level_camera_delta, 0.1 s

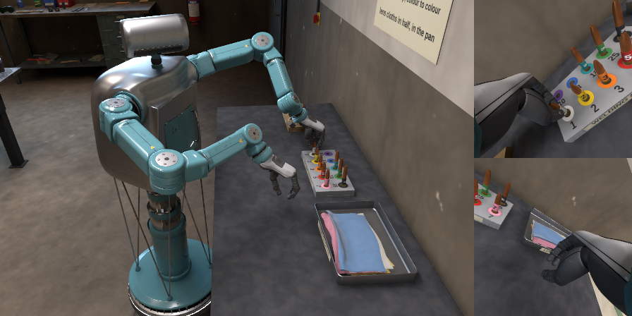R 133 724 959, 7 100 -3, 92 -7 -39, 20, tips 15 29 124, 21 64 125, 4 64 125. L 301 776 1344, 5 100 3, -100 5 -3, 3, tips 17 -33 124, 16 -59 125, 7 -44 63. Base. Camera 846, -1 52 85, 100 3 0

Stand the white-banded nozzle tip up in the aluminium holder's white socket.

R500500500500500500501t500500500m500500500 L500504500500500500497t501485495i502514495m500500500 B500500500
